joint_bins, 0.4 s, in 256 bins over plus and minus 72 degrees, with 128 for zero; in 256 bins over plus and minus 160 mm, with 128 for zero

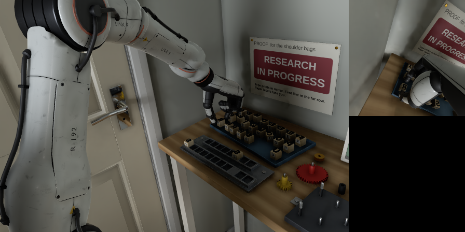R joints 4 21 100 -44 34 58, 728 -88 41, 9 10 -99, 74 -67 -1, 17, tips 22 39 176, 22 94 178, 9 62 105, -14 57 94, -31 56 84. Torso joints 421. Camera -93 -308 494, 80 39 -45, 36 -92 -15

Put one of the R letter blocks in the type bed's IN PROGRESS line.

128 129 128 127 127 130 0 128 130 128 128 124 128 128 128 128 128 128 128 128 128 128 128
